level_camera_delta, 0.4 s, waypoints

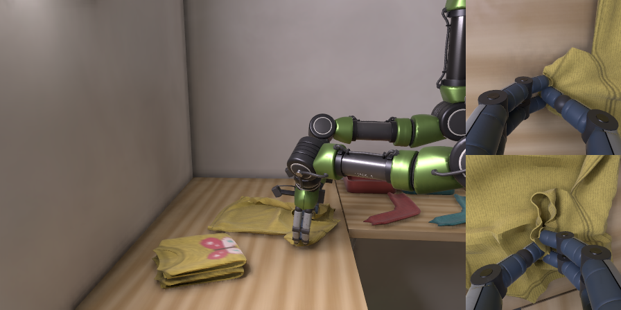R 212 433 1133, -5 97 25, 24 -23 94, 0, tips 0 -6 146, 12 4 147, -12 4 147. L 158 443 969, -10 99 3, 31 0 95, 0, tips 0 6 145, 12 -3 147, -12 -3 146. Base. Camera 467, -1 23 97, 100 3 0

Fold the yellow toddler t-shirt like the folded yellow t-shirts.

R500505496501500500500t500530480i500475485m500476486 L500500500500500500500t500472482i500525485m500521488 B500500500
